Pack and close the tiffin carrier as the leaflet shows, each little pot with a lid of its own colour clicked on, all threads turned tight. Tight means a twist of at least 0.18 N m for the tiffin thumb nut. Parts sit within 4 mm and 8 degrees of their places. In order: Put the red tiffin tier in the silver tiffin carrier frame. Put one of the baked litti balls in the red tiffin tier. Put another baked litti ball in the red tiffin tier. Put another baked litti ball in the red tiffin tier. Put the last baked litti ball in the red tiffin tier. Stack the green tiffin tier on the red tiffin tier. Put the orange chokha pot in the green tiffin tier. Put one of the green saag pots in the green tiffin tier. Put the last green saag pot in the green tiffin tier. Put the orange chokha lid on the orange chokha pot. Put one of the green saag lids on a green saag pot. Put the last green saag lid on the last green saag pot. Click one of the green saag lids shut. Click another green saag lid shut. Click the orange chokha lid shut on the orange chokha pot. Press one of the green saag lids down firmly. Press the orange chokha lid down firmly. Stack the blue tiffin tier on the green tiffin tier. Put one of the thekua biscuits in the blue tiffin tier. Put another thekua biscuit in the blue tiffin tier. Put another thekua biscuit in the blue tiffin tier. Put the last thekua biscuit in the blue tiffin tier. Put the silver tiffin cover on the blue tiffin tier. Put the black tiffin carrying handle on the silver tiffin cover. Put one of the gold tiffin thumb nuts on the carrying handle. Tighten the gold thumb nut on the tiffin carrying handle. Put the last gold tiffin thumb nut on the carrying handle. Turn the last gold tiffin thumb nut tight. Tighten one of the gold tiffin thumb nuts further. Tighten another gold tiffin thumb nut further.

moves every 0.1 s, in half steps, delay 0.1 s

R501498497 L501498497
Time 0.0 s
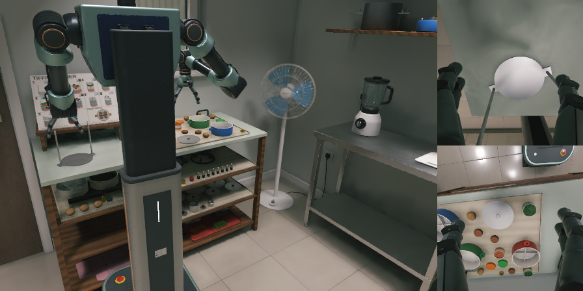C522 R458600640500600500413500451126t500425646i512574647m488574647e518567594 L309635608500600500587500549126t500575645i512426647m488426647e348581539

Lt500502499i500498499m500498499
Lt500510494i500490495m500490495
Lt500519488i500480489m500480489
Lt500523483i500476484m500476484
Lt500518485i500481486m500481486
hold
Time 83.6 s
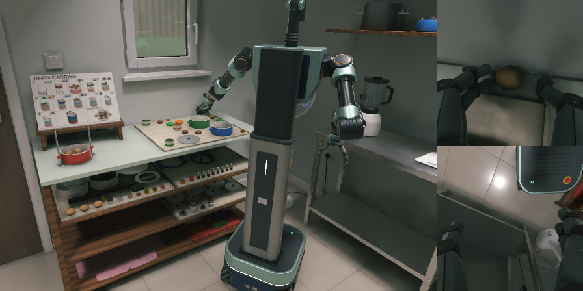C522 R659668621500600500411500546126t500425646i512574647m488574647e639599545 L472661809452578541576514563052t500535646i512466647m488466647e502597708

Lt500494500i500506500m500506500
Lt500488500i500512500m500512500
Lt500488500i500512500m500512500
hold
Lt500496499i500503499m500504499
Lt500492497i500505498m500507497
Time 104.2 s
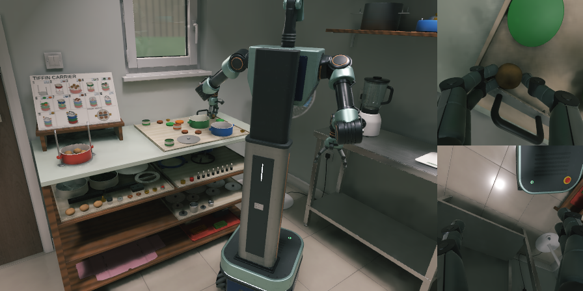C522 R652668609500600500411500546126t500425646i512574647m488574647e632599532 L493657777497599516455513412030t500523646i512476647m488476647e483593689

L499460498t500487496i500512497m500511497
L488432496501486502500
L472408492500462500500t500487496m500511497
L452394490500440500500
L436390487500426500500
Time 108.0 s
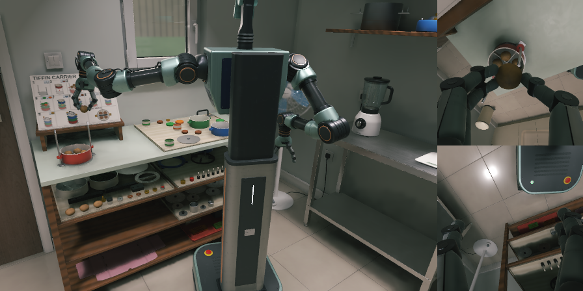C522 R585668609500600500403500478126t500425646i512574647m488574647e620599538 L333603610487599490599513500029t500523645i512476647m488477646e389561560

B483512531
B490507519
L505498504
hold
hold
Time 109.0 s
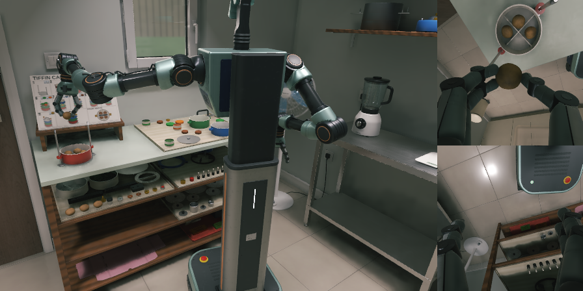C522 R578668606500600500405500470126t500425646i512574647m488574647e617599538 L326603587488599489599513508029t500523645i512476647m488477646e386561537

hold
L504522500
L505552501
L507584500
L505604501
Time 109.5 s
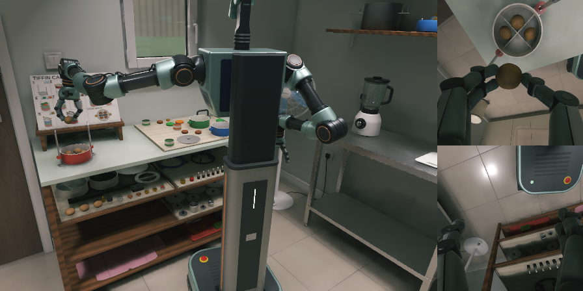C522 R578668606500600500405500470126t500425646i512574647m488574647e617599538 L327611588488599488599513508029t500523645i512476647m488477646e387563536

L503612501
L499604498
L500582496
L500554496
L501524497
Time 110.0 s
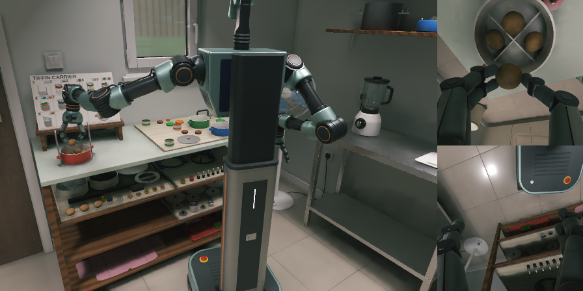C522 R578668607500600500405500470126t500425646i512574647m488574647e617599538 L327638587488599488599513508029t500523645i512476647m488477646e391576539

hold
hold
L502496499500498500500
hold
L504498502500498500500
L503498505500494500500
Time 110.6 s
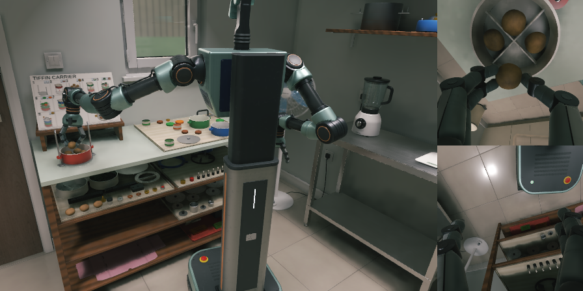C522 R578668606500600500405500470126t500425646i512574647m488574647e617599538 L326640587488599488599513509029t500523645i512476647m488477646e392578540

L502506503500492500500
L501520502
L502536499
L503544498
L503544498
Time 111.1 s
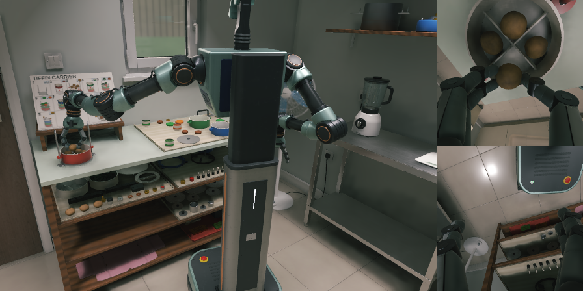C522 R578668607500600500405500470126t500425646i512574647m488574647e617599538 L326645588489599488598513512029t500523645i512476647m488477646e393581543

L503540498
L502526499t500488496i500512496
L502510499
hold
hold
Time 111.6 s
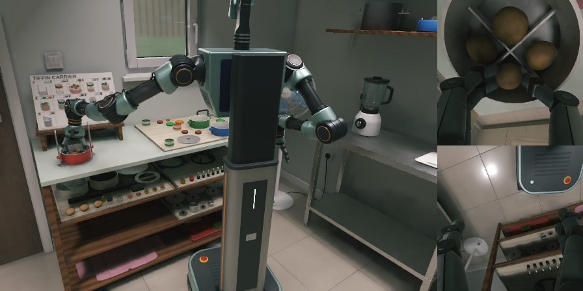C522 R578668607500600500405500470126t500425646i512574647m488574647e617599538 L327654587489599488598513512029t500523645i512477646m488477646e395585546

hold
Lt500508500i500500501m500500501
Li500500501m500500501
Lt500507500i500500499m500500499
Lt500508499i500500499m500500499
Lt500507500
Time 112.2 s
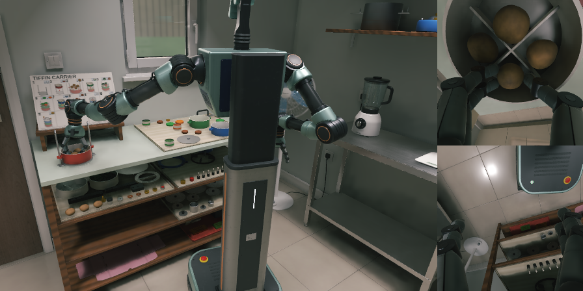C522 R578668606500600500405500470126t500425646i512574647m488574647e617599538 L326654587489599488598513512034t500528645i512477647m488477647e395585546

Lt500506501
Lt500503502
Lt500499502
Lt500497502
Lt500496502
Lt500496501
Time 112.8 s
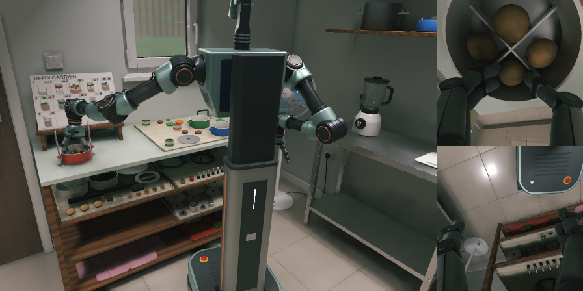C522 R578668606500600500405500470126t500425646i512574647m488574647e617599538 L327654587489599488598513512034t500527646i512476646m488477646e395585546

hold
Lt500500499
Lt500504498
hold
L502486499
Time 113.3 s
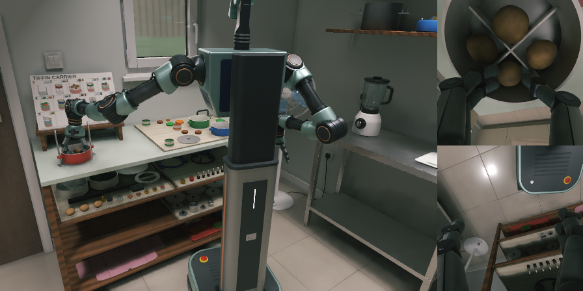C522 R578668607500600500405500470126t500425646i512574647m488574647e617599538 L327654587489599488598513512032t500526645i512476646m488477646e395585546

L502468499t500504500
L502442499t500502500
L502420499
L502404499t500499500
L503396498
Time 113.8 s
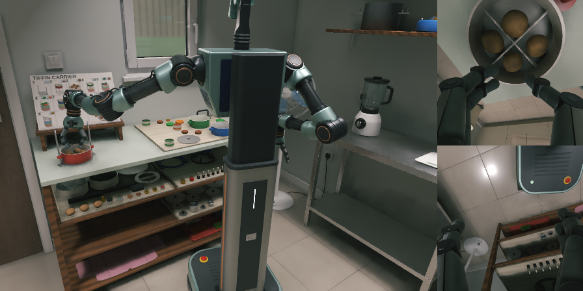C522 R578668607500600500405500470126t500425646i512574647m488574647e617599538 L327638587488599488598513512036t500530645i512476646m488477646e391577540

L503402498
L503420498
L502448499
L502474499
L503494501
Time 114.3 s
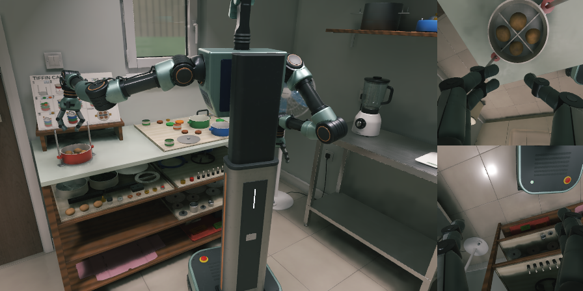C522 R578668606500600500405500470126t500425646i512574647m488574647e617599538 L327620587489599488598513512035t500529645i512476646m488477646e388568537

hold
Li500497500m500496500
L501508509504498502500
L498526527511496503500
L495546550518494503500
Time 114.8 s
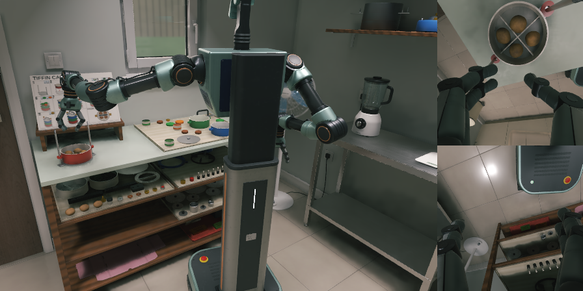C522 R578668606500600500405500470126t500425646i512574647m488574647e617599538 L326623590488599491598513514038t500529645i512474646m488474646e389571539

L492562568524492504500
L493558565522494505500
L494546552516496504500
L497526530511496503500
L502508511
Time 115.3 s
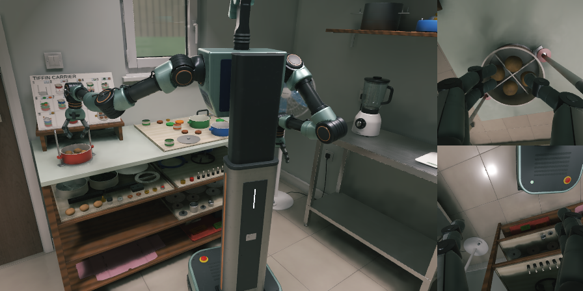C522 R578668607500600500405500470126t500425646i512574647m488574647e617599538 L324637605486599506597512521038t500529645i512474646m488473646e392580548

hold
hold
hold
hold
L500512496496504498500
L499528491490506495500
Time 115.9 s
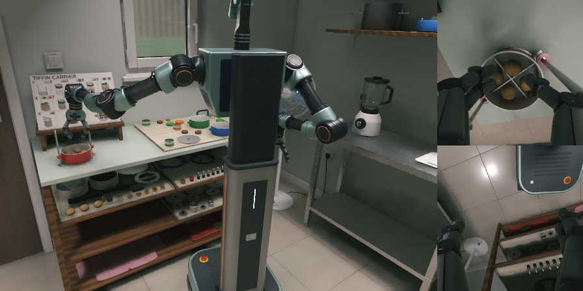C522 R578668607500600500405500470126t500425646i512574647m488574647e617599538 L324637605485599507597513522038t500529645i512474646m488473646e393580549

L502546492486506492500
L500556493489506493500
L502552496492504495500
L503540498497502499500
L503528498
